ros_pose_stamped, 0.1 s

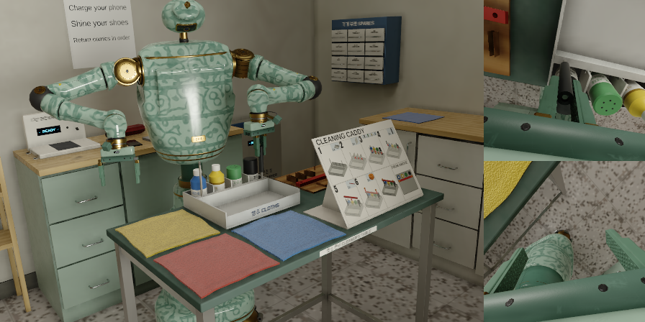R 273 -333 114, 16 -4 -99, -29 -96 0, 110. L 349 179 164, 0 0 -100, 26 -97 0, 17. Base. Camera 1879 -486 610, -90 35 -27, 37 93 -5
right_pose: {position: {x: 0.2726, y: -0.3326, z: 0.1140}, orientation: {x: 0.986, y: -0.145, z: 0.083, w: 0.010}}
right_gripper: {position: 0.1100}
left_pose: {position: {x: 0.3490, y: 0.1786, z: 0.1645}, orientation: {x: -0.991, y: -0.132, z: -0.002, w: 0.001}}
left_gripper: {position: 0.0171}
base: {forward: 0.0000, left: 0.0000, turn_left: 0.000}

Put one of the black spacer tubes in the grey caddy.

left_pose: {position: {x: 0.3492, y: 0.1786, z: 0.1590}, orientation: {x: -0.991, y: -0.132, z: -0.003, w: 0.001}}
left_gripper: {position: 0.0001}
base: {forward: 0.0000, left: 0.0001, turn_left: 0.000}
